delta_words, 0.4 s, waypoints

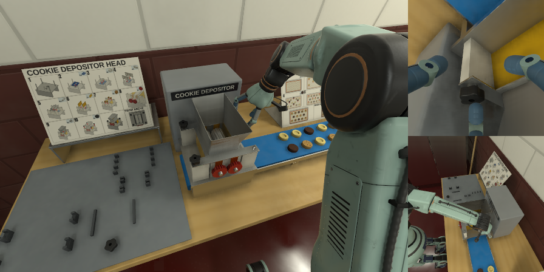R 162 429 546, -30 94 17, -82 -16 -54, 66, tips 0 -41 147, 36 21 147, -36 21 147. Base. Camera 1437, 0 70 71, 100 0 0

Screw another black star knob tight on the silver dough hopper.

R left 34 down 5 away 25 tipnear 2 ccw 15 tipright 2 close 16t500508499i492496499m508496499 B500500500
